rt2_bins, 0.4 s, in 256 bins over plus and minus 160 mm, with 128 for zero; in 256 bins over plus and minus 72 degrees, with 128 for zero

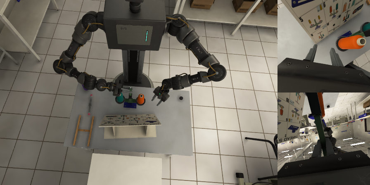R 379 -13 287, 6 97 -25, -100 6 0, 15. L 423 179 183, 32 -32 -89, -71 -71 0, 44. Base. Camera 871 -4 1388, -40 4 -92, -1 100 5

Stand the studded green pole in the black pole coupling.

0 128 128 114 128 128 128 254 128 128 128 128 128 128 153 128 128 128
